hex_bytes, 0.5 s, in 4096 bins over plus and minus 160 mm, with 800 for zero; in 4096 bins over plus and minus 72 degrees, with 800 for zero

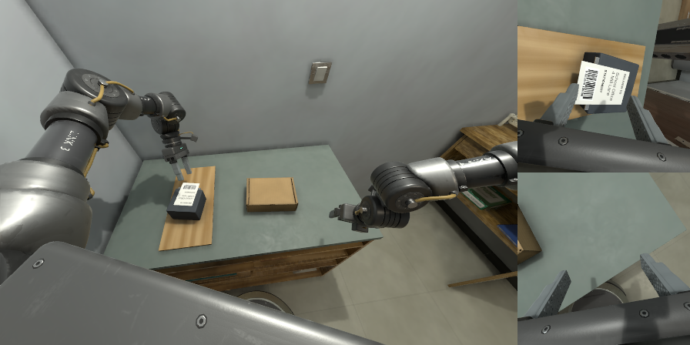R 307 555 269, 10 93 36, 97 0 -25, 96. L -306 546 461, 22 84 -50, -4 -50 -86, 67. Base. Head 14 49. Camera 701, 0 76 65, 100 0 0

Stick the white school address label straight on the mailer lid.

8008008008008008001FF774717A2A800800800640800800800800800
